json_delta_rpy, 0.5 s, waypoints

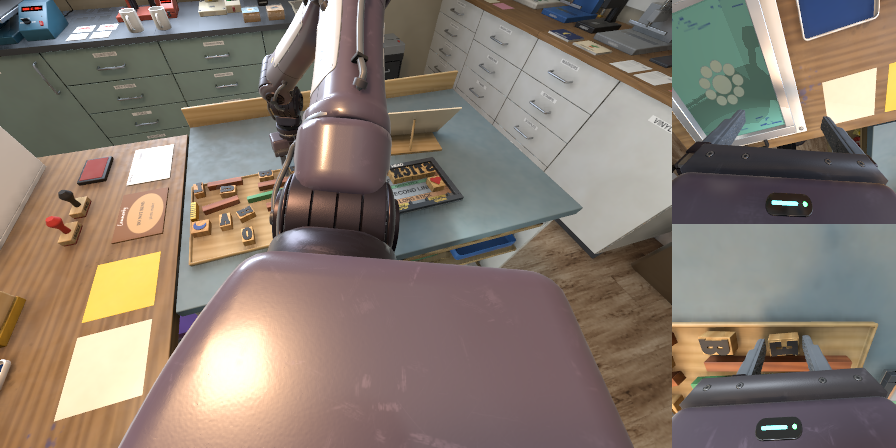R 233 -673 885, 0 1 -100, -89 -45 0, 52. L 507 70 1037, 0 0 -100, 0 -100 0, 110. Base. Head -85 53. Camera 61 -77 1424, 5 -59 -80, -100 -9 0

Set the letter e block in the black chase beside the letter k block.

{"right": {"position": {"x": 0.0, "y": -0.1, "z": 3.6}, "rotation": {"roll": -0.3, "pitch": 0.0, "yaw": 0.0}, "grip": 0.32}, "left": {"position": {"x": 0.0, "y": 0.1, "z": 0.0}, "rotation": {"roll": -0.1, "pitch": -0.1, "yaw": 0.0}}, "base": {"forward": -0.1, "left": 0.1, "turn_left": 0.0}, "head": {"pan": 0.1, "tilt": 0.0}}
